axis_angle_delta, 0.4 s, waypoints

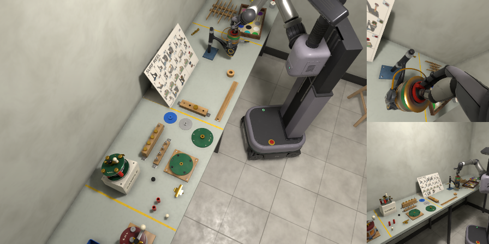R 418 -238 264, 0 0 -100, 29 -96 0, 3, tips 11 29 104, 19 44 104, 4 46 105, -9 36 47. Base. Camera 820 1085 1515, -4 -50 -87, -100 8 0

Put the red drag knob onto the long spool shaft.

position: -0.1 -0.1 -0.2; rotation: -0.03 -0.01 -1.00 1.7; gripper: 1.7; thumb: 0.0 -1.0 0.0; index: 0.1 1.0 0.1; middle: 0.0 1.1 0.0; ring: 0.0 0.0 0.2
base: 0.0 0.0 0.0
